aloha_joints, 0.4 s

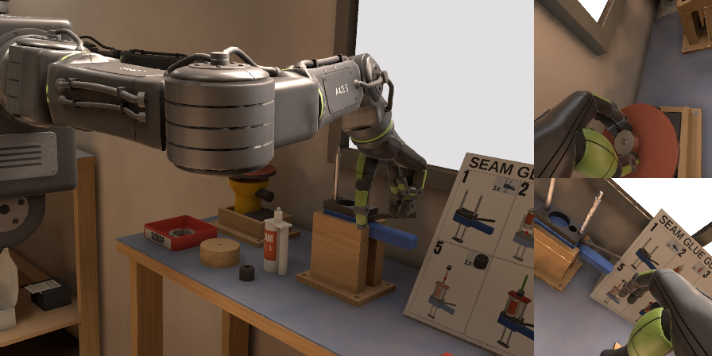R joints 84 86 -81 114 75 -58 25, 458 -387 205, 1 0 -100, 99 12 1, 70, tips 15 4 125, 24 89 125, 6 90 126, -10 40 66, -22 39 60. L joints 86 40 -90 80 91 -50 -6, 598 153 163, 1 1 -100, -71 71 0, 23, tips 16 -27 124, 24 -66 125, 6 -65 125, -10 -42 56, -22 -42 51. Torso joints 432. Base. Camera -193 -981 465, 58 78 -24, 81 -59 4
[1.505, 0.705, -1.564, 1.400, 1.586, -0.881, -0.113, 0.24, 0.016, -0.027, 0.124, 0.024, -0.066, 0.125, 0.006, -0.065, 0.125, -0.010, -0.042, 0.056, -0.022, -0.042, 0.051, 1.461, 1.493, -1.418, 1.982, 1.314, -1.009, 0.445, 0.73, 0.015, 0.004, 0.125, 0.024, 0.089, 0.125, 0.006, 0.090, 0.126, -0.010, 0.040, 0.066, -0.022, 0.039, 0.060, 0.432, 0.000, 0.000, 0.000]

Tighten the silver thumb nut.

[1.393, 0.562, -1.309, 1.056, 1.863, -1.227, -0.948, 0.09, 0.016, -0.033, 0.122, 0.024, -0.063, 0.124, 0.006, -0.062, 0.124, -0.011, -0.043, 0.056, -0.021, -0.042, 0.051, 1.464, 1.494, -1.416, 1.983, 1.317, -1.013, 0.443, 0.74, 0.015, 0.004, 0.125, 0.024, 0.090, 0.125, 0.006, 0.090, 0.126, -0.010, 0.041, 0.065, -0.021, 0.039, 0.060, 0.430, 0.000, 0.000, 0.000]
